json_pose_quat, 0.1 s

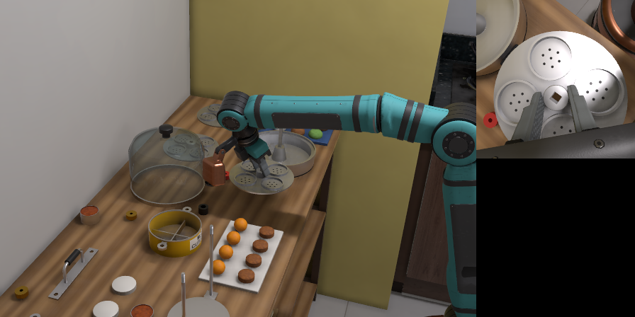R 643 -264 104, -33 -25 -91, -61 80 0, 31. Camera 660 1252 1019, 3 -86 -50, -100 -5 3
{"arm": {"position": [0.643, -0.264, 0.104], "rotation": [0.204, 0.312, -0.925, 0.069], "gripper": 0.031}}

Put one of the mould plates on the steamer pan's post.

{"arm": {"position": [0.634, -0.301, 0.166], "rotation": [0.207, 0.307, -0.926, 0.071], "gripper": 0.022}}
